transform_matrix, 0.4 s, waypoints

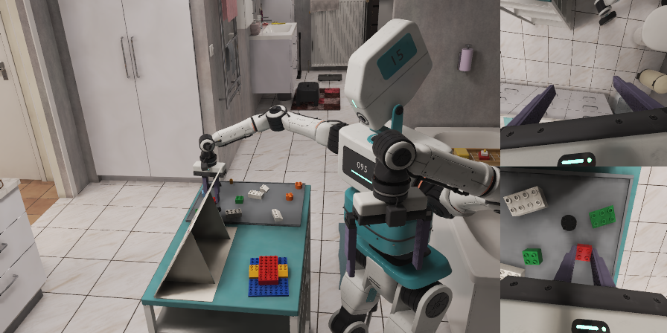R 411 -641 28, 0 0 -100, 76 -65 0, 30. L 420 421 399, 0 0 -100, -94 34 0, 128. Base. Camera 972 1015 1016, -37 -82 -44, -90 43 -6
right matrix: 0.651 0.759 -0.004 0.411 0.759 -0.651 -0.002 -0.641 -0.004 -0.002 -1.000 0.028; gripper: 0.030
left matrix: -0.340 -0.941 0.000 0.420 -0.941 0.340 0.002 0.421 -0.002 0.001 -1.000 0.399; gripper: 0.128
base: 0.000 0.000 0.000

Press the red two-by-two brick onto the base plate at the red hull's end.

right matrix: 0.648 0.762 -0.003 0.389 0.762 -0.648 -0.002 -0.619 -0.003 -0.001 -1.000 0.054; gripper: 0.000
left matrix: -0.339 -0.941 0.000 0.420 -0.941 0.339 0.002 0.421 -0.002 0.001 -1.000 0.399
